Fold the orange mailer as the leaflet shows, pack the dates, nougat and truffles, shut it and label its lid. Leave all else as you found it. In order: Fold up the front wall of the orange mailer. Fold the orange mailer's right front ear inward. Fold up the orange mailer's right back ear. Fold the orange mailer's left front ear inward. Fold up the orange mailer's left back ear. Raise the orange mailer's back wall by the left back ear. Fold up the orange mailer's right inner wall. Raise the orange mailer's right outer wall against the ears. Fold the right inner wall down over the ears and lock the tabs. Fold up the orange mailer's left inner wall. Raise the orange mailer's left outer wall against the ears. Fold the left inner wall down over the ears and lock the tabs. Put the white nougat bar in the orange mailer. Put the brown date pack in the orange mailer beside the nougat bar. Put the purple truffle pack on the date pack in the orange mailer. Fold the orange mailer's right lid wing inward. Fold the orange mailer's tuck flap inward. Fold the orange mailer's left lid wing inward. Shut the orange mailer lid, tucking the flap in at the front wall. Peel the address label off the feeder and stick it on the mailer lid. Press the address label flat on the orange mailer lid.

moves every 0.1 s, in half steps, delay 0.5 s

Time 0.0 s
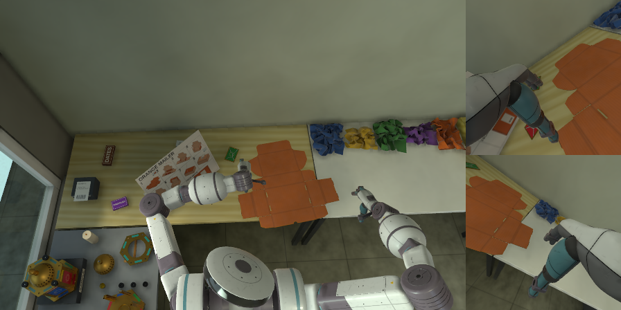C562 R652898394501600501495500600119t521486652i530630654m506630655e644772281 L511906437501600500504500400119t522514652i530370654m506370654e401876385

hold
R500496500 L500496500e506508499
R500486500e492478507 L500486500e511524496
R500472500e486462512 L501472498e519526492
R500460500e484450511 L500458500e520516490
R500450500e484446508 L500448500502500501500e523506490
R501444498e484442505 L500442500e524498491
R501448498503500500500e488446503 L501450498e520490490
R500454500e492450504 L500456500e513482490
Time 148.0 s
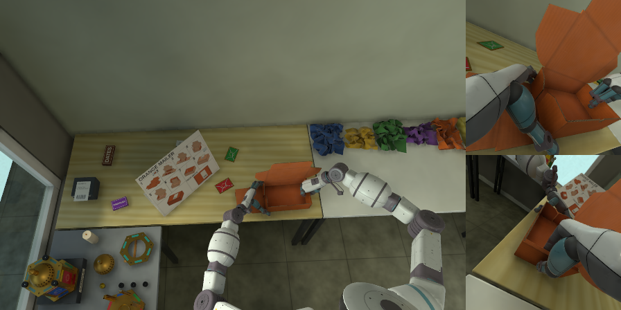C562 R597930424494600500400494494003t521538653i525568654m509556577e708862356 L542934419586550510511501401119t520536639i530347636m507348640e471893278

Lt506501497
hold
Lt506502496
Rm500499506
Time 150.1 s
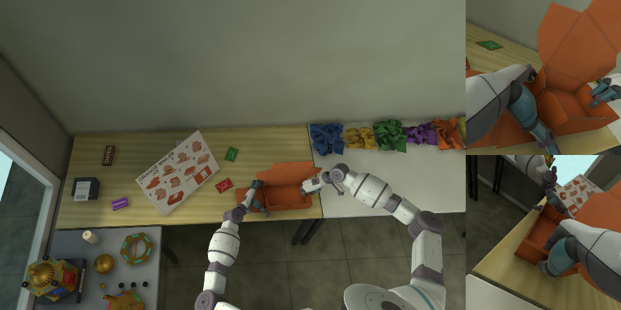C562 R597930424494600502400494494000t521540653i528563652m509557577e708862356 L542934419586550510510502401119t522542632i530342633m506342634e472893279

Lt502502496
Rt503524492i502487494m500499502
Rt502518495i501492497
Rt501514497i499496499 Lt502502496
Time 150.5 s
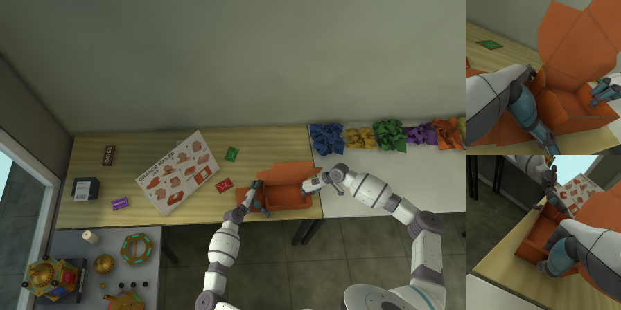C562 R597930424494600501400494494000t521540653i527562652m509557577e707862356 L542935418586550510511501401119t522543631i530342633m506342634e472893278

Rt501512497i499499500
Rt501510497i499500500m500499503
Rt501510498i500502501
Rt501509498m500499505
Rt501508499i500502501
Ri500502500m500499507
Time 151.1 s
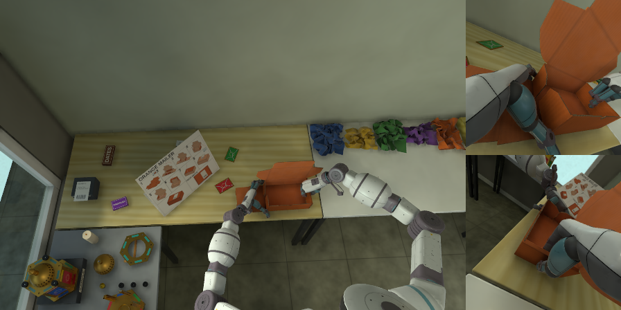C562 R597931424495600501400495494002t521538653i526563652m509557574e707862356 L542935419586550510511501401119t522542631i530342633m506342634e471893278

Ri499502500m500499508
Rt500507498m500499509 Lt502503496
Ri499502501m500499510
hold
hold
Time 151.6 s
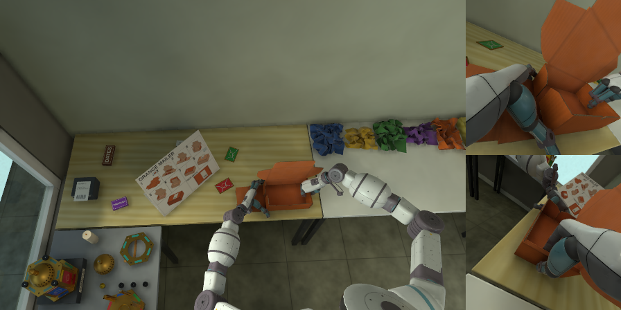C562 R596931424495600501400495494004t521536654i526566653m509556573e707862356 L542935419586550510511501401119t522542631i530342633m506342634e471893278

Rm500500511 Lt501502497
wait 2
Lt501501497
hold
Rt500507499
hold
Rm499499511
Lt503502497
hold
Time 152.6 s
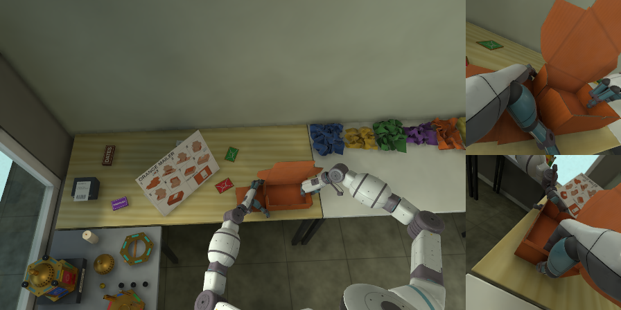C562 R596931425494600502400494494005t521536654i525568654m509555574e707862356 L542935419586550510511501401119t521543631i530342633m506342634e471893278

Rm500500511
hold
hold
hold
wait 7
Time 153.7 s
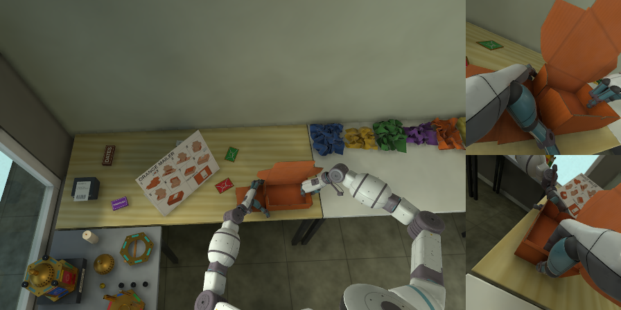C562 R597931425494600502400494494005t521537654i525568654m509555574e707862356 L542935419586550510511501401119t522542631i530342633m506342634e471893278

Lt503501498
hold
hold
Lt502501498
hold
hold
Lt501501498
hold
hold
hold
hold
hold
hold
hold
hold
hold
hold
hold
hold
hold
Lt501500499
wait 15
Lt500501499
hold
hold
hold
Lt500500499
hold
Lt501499500
hold
hold
hold
hold
Lt501500499
hold
hold
hold
hold
hold
hold
Lt502500499
hold
hold
hold
hold
hold
hold
hold
hold
hold
hold
Lt501501499
hold
hold
Lt501500499
hold
hold
hold
hold
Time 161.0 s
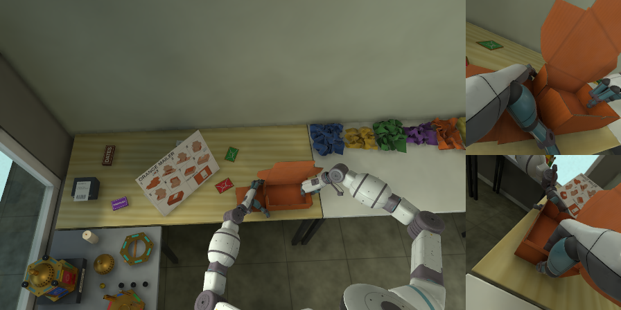C562 R596931425494600502400494494005t521536654i525568654m509555574e707862356 L542935419586550510511501401119t521542631i530342633m506342634e471893278

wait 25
Lt501500500
hold
hold
hold
Lt500499500
hold
hold
hold
hold
hold
hold
hold
R505536496
R505526496t501513497i501493498m500500512
R505518496494500501500t502523493i503484493m500500510
R504512498496500499500t504532488i505476488m500499507
R502506497496498499500m500500504
R501498498t502524492i503483493m500500503
R501496498t501508498i501494498m500500502
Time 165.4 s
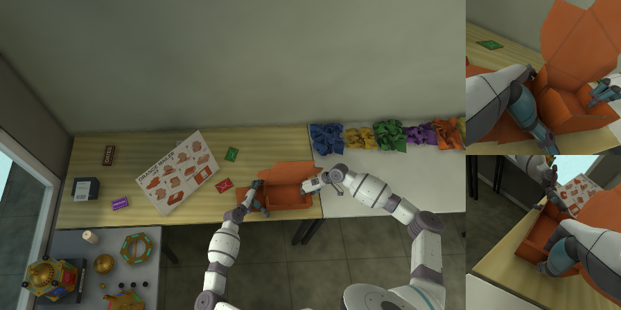C562 R597930424494600501400494494003t521538654i525567654m509555575e708862356 L542935419586550510511501401119t521542631i530342633m506342634e471893278

Rt500499500i500501500m500500501
hold
Rt499500500i500501500 Lt502501499
Rt499500500i500501500
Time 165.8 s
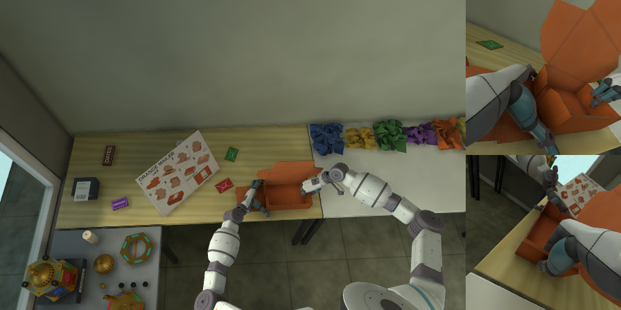C562 R597930424495600500400495493000t522540653i525564653m509556577e708862356 L542935419586550510511501401119t521542632i530342633m506342634e471893278

Rt500498500i500503500 Lt501501499
Rt500495499i498511500m500500502
Rt500496499i498512501m500498508
Rt500499500i498510502m500496508 Lt500501500
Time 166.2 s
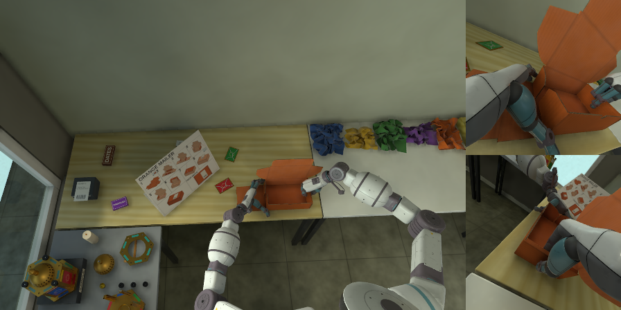C562 R597929424495600499400495493004t521537654i525565653m509556578e708862356 L542935419586550510511502401119t521541632i530342633m506342634e471893278

Rt500502500m499500507
Ri499503501m499500506
Rt500502500i500501500m499501507
hold
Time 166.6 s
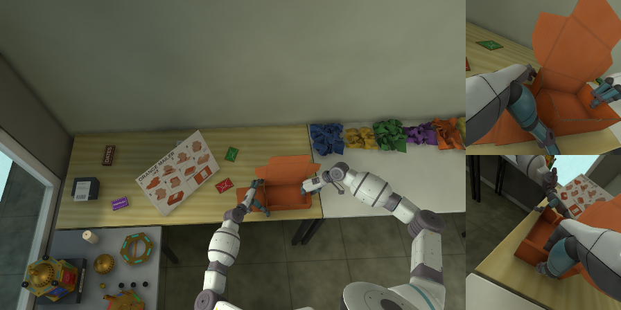C562 R597929424495600499400495493012t521533653i524574653m509555581e708862356 L542935419586550510511501401119t522541632i529342633m506342634e471893278

Rm500501508 Li501500500
Rm500501509
Rm500502510
Rm500502511 Li500501500
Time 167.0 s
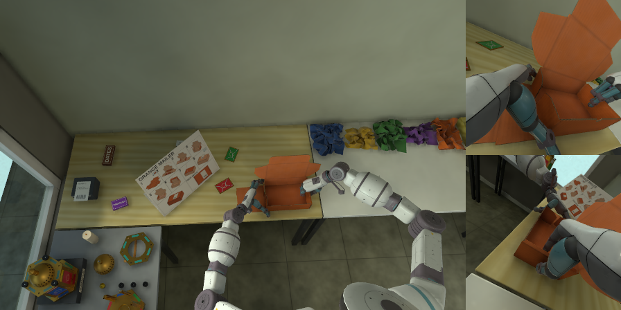C562 R597928424494600500400494493011t521535653i523580655m508553585e708861356 L542935419586550510511501401119t522542632i529342633m506342634e471893278

Rm500503512
Rt500503500i500498500m500502506
Rt501502500i500499500m500500497
Rt501509498i501493498m500499495
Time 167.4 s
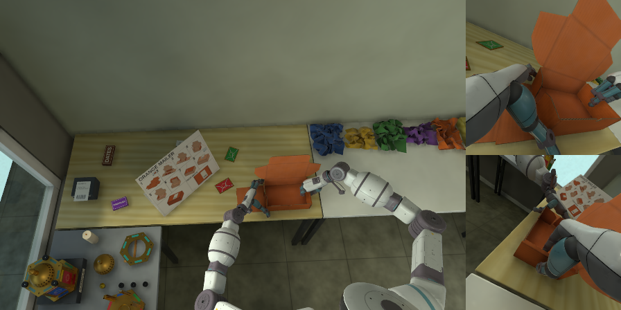C562 R597928424494600500400494493011t521535653i523580655m509553589e708861356 L542935419586550510511501401119t522542632i530342632m506342634e471893278

Rt502519495i503484495
Rt503528491i504477492m500499496
Rt503527491i503481493m500499496
Rt502523492i501490496m500499496
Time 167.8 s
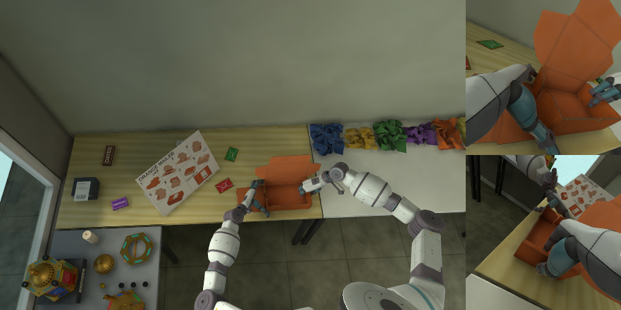C562 R597929424495600499400495493012t521535654i523579655m509556597e708862356 L542935419586550510511501401119t522542632i530343632m506342634e471893278

Rt501517495i500496499m500499496 Lt500500499
Rt501515495i500498499 Lm499500500
R500496500t501513496i500499500m500500496
R500492500t501509498i500502501e503492502
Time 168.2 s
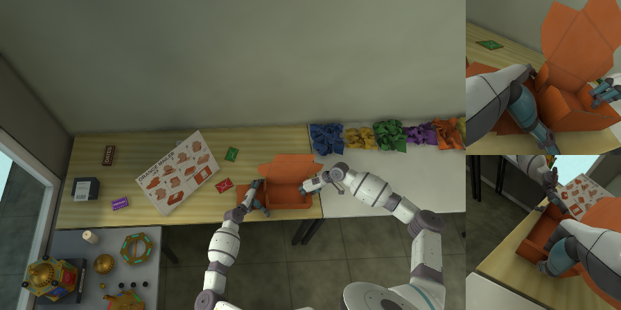C562 R598929424495600499400495493000t522540653i526564651m508556593e708862356 L542935419586550510511501401119t522542632i530342632m506342634e471893278

R499490502t500507498i499503501
R497490500t500506498i499504501m500500496
Rt500505499i499505502
Rt500501500i499507502m500495505 Li500500501
Rt499502500i499506502
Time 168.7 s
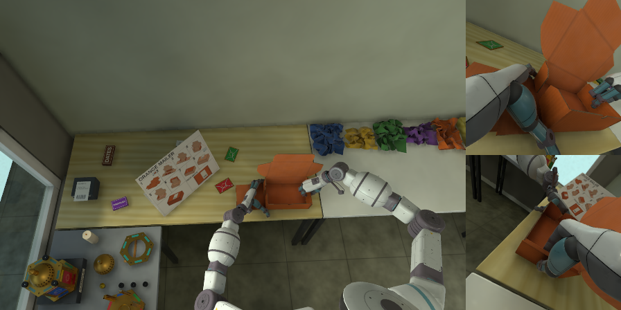C562 R597929424496600499400496493002t522540653i525566652m508558590e708861356 L542935419586550510511501401119t522542631i530342632m506342634e471893278

Rt499503500m500495506
Rt499504500 Li500501501
hold
Rt500505499
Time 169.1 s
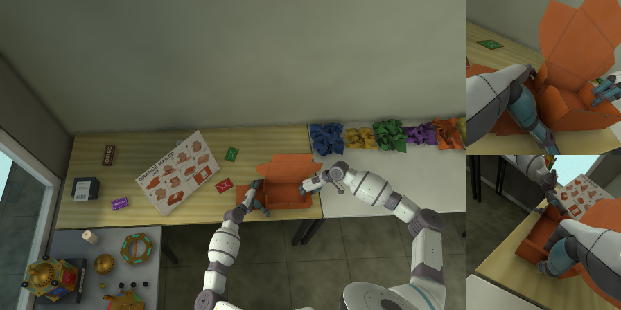C562 R597927424495600499400495493007t522538653i524572654m508558589e708860357 L542935419586550510511501401119t522542632i530342632m505342634e471893278

hold
R501500498t501506498 Li500501500
R502498497
Rt501506498m501500499
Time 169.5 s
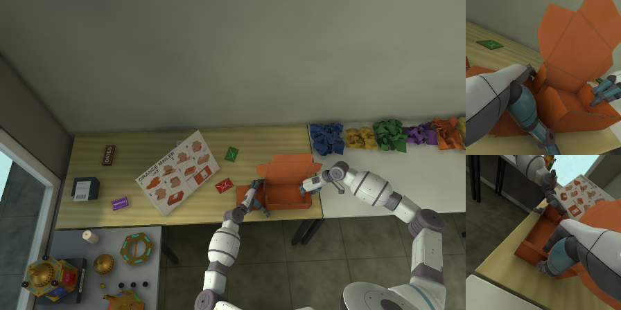C562 R597927424495600499400495493007t521538654i524576655m508553595e708860357 L542935419586550510511501401119t521542631i530342633m505342634e471893278

Rt501506498
R498500499t500507498
Rm500500498
L490496500t500503498i501498498m500498498
R500498500 L457484498i501498497
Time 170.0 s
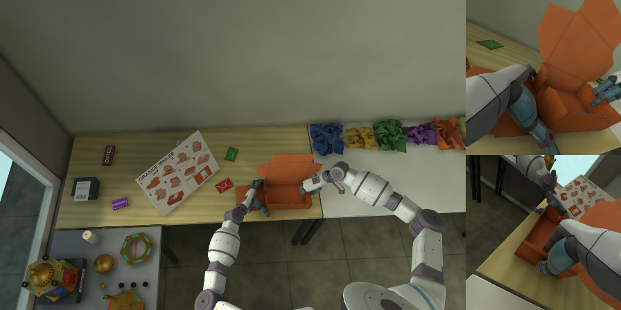C562 R597927424495600499400495493006t521539654i524576655m508554595e709860356 L542935419586550510511501401119t521542631i530343633m505342634e471893278

R500496500t500507499 L429470492499498502500
R500494500m499499499 L424462475496498509500i500499499
Rt500507499 L439454455495500516500e427432463
R501496498 L458448436496500525500
Rt500500499 L476450432497504530500
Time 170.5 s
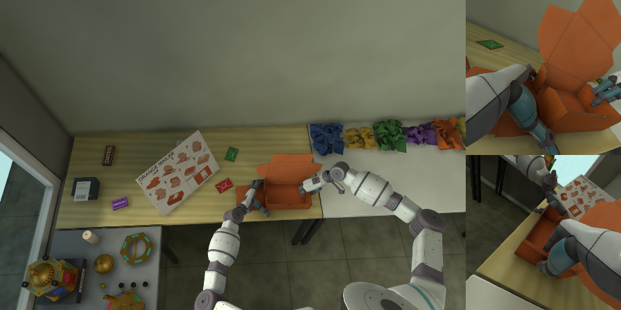C562 R597927424495600499400495493006t521539653i524576655m509555593e709860356 L541935419586550510511501401119t521543631i530342632m505341633e470893278

Rt500496500 L492456447500512530500
Rt500495501m500500501 L503462470504522525500
L510468483506528522500
Rt500498501 L514470488506530522500
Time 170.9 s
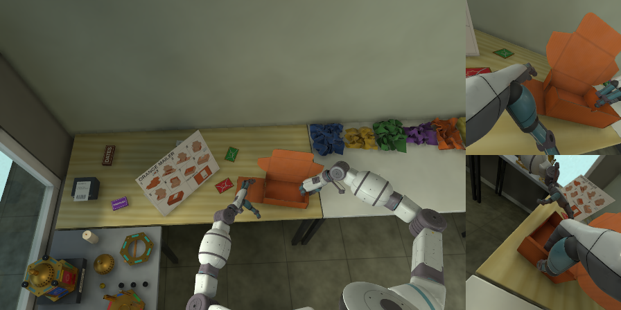C562 R597926424495600499400495493000t522545653i524576655m508554592e709859356 L526927413581557510512500401119t521545630i530340630m505340632e456880270

L513468490508530523500
L512466487509530522500
L514466485509528522500
L512468487507528520500
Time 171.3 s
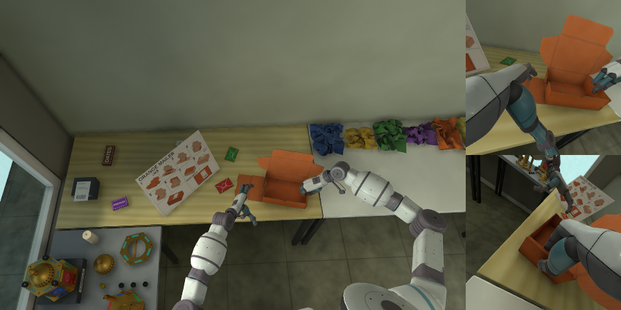C562 R597926423495600499400495493003t521542653i524576655m508554593e709859356 L525918403569572504502503400119t521545630i530340630m505340632e449870267

L512470487506528522500
L514470488506530522500
L515468486509530522500
L512470487507524518500e496478522
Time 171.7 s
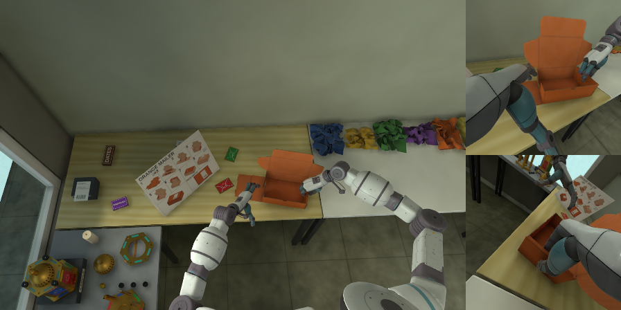C562 R597926424495600499400495493004t521540653i524576655m508554593e709859356 L527912400556583496480508402119t521545630i530340630m505340632e448866271

L508482493504514511500
hold
hold
hold
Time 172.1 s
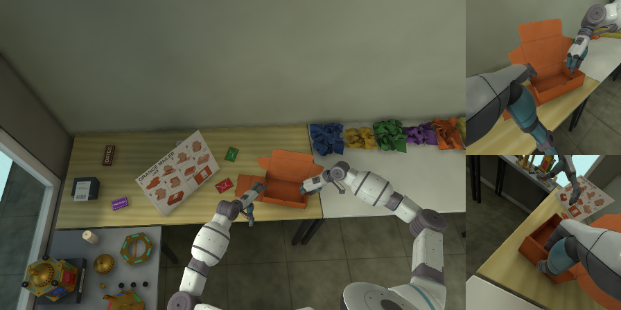C562 R597926424495600499400495493004t521540653i524576655m508554593e709859356 L529906397540591490459508409119t521545630i530340630m505340632e448862276

hold
hold
hold
hold
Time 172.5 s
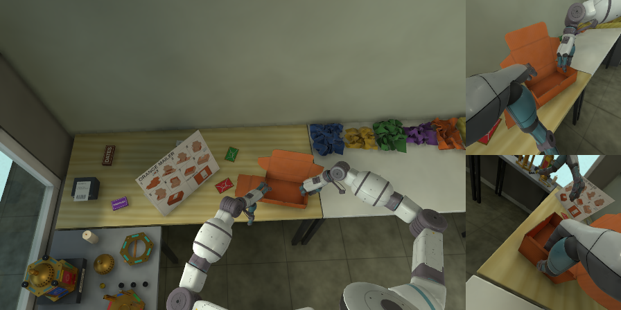C562 R597926423495600499400495493004t521540653i524576655m508554593e709860356 L530903395533594490451508413119t521545630i530340630m505340632e447860278

R500500500
Lt500499501i499500501
Lt500496505i497505507m500513505
Lt503488512i495518516m500556507
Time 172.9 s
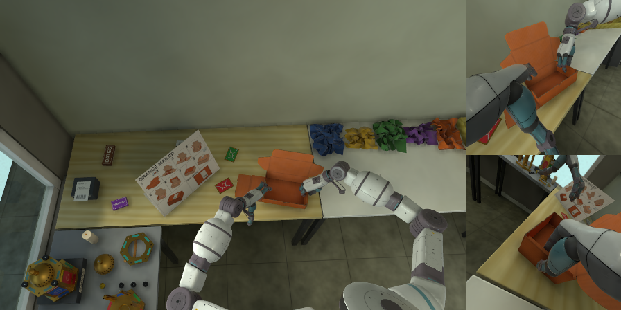C562 R597926424495600499400495493004t521540653i524576655m508554593e709860356 L530903395533594490451508413119t521545630i530340630m505340632e447860278

Lt499477518i494523518m502591484
Lt498474516i494522514m503586464
Lt500481510i496514507m500548460
Li497509504m500517473
Lt501496502m501504488
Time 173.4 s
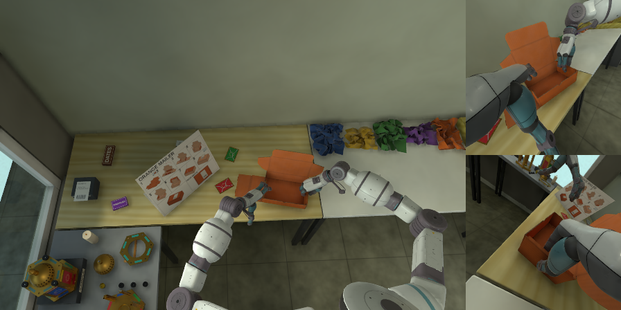C562 R597926424495600499400495493004t521540653i524576655m508554593e709860356 L530903395533594490451508413119t521543633i528342634m505348635e447860278

Lm501502494
Lm501501498
hold
R500500500500502500500t500498500i500501500 L505500506499504502500t500493502i500502501
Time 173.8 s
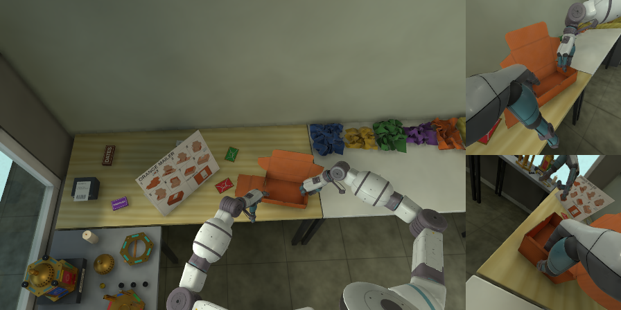C562 R597926424495600499400495493004t521540653i524576655m508554593e709860356 L530903395533594490451508413090t521516651i522367651m508443602e447860278

R500500500500512500500 L527500530502516504500t500490501i500505501
R501500498500522500500 L547500555507528508500t500488501i500508502
R503502500500526500500 L550498557508534509500t500489500i500509501
R503502500500528503500 L538498546510534510500t500489500i500507499
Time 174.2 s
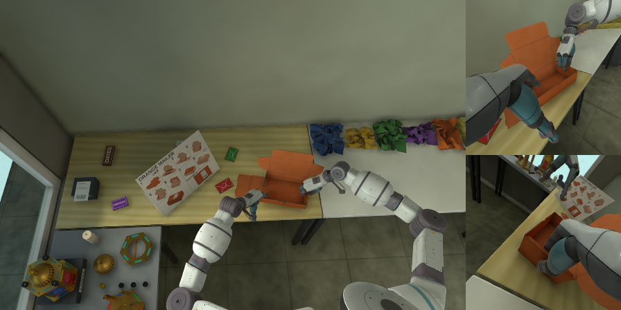C562 R597926424495600499400495493004t521540653i524576655m508554593e709860356 L530903395533594490451508413085t522514652i522371653m509446593e447860278

R500500497500528503500 L529498531511534508500t500489500i500504498
R498498496502524501500 L524498525510534507500t500489500
R497496498502514501500 L522498524508536509500t500489500i500503499
L522500527510536510500t499490500i499507500
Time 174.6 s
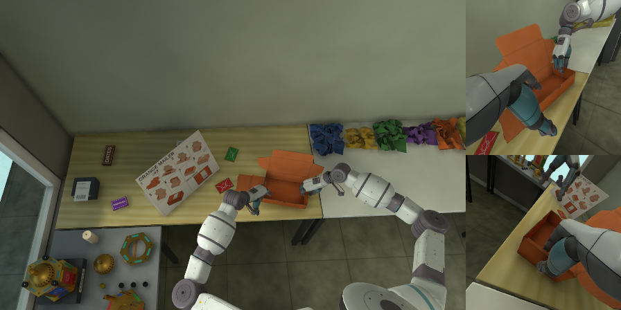C562 R597926423495600500400495506007t521538653i524577655m508554593e712859355 L537903404527595488437509423065t522501653i522384656m509446593e454863290

R502502501 L524500528508534509500t500498500i500510500e533488552
L524500528508534509500t500498500i500511500
L522498527508534509500t500498500i500505500
L522502524508534509500i500505500
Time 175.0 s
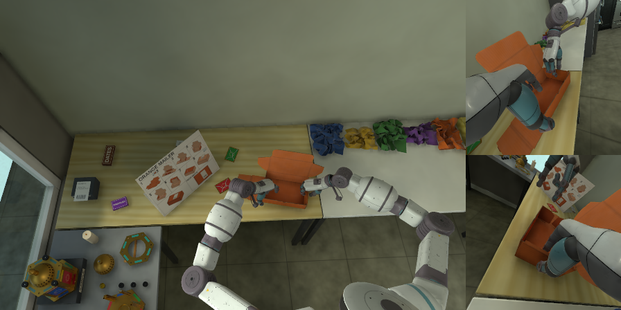C562 R597925423493600501403493522007t521538653i524577655m508554593e716859352 L542903410519598489419509442050t522487653i522389655m509446593e462864302

L522506524510534510500t500501500i500501500
L524518525510534510500t501494499i501509499m500500498
L529546531507528508500t500499500i500501500m499500500
L531572538505522506500t500495500i500505500m500500499
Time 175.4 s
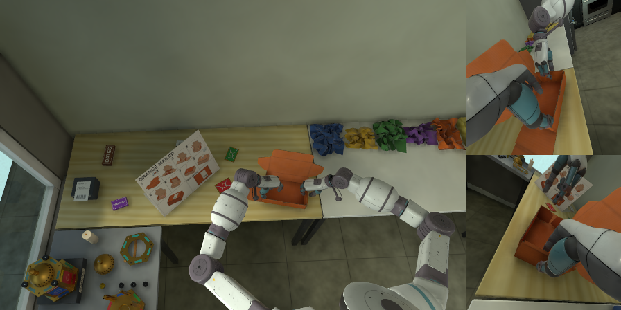C562 R597926423493600501403493522007t521538653i524577655m508554593e716859352 L547903416510599492407507465039t522483653i522400655m509446593e469862313

L531590535504518505500t499502500i499498500m500500501e560518537
L526590529504514505500t500501500
L518580523505510504500t500502500
L512570514503506502500
